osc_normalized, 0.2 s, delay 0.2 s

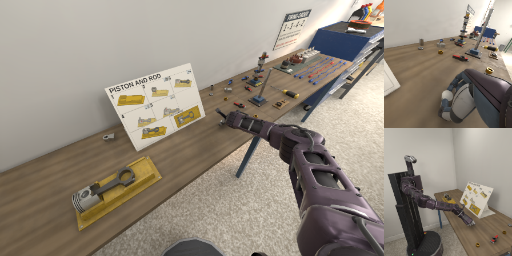R 684 -256 7, 38 33 -86, 66 -76 0, 10, tips 15 23 91, 15 54 92, 5 37 54, -8 33 49, -18 34 44. Base. Camera 131 -13 568, 68 -9 -72, -13 -99 0

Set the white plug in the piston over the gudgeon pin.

[-0.080, 0.136, 0.158, -0.001, -0.001, 0.091, 1.00, 0.000, 0.000, 0.000, 0.000, 0.000, 0.000, 0.000, 0.000, 0.000, 0.000, 0.006, -0.004, -0.001, 0.006, -0.004, 0.000, 0.000, 0.000]
